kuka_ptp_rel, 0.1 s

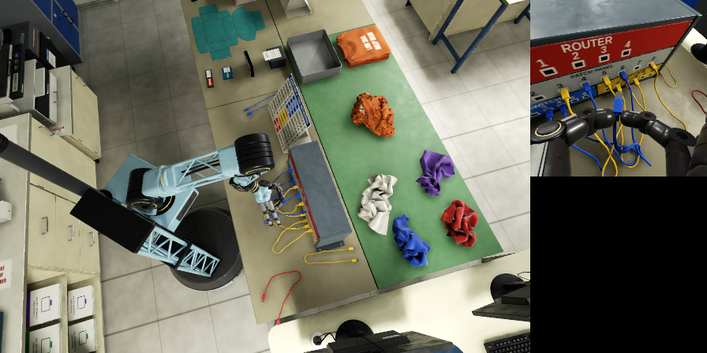R joints 59 58 16 140 32 -68 79, 370 -437 181, 16 -72 -68, -96 -28 7, 6, tips 0 -17 158, 30 126 155, 0 12 160, -30 126 156. Torso joints 739. Camera -26 -639 1659, 30 22 -93, 48 -88 -5

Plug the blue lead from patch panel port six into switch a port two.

PTP_REL {A1 -1.09, A2 0.92, A3 0.01, A4 -0.17, A5 -2.83, A6 -0.64, A7 -0.59}
GRIP(0.0)
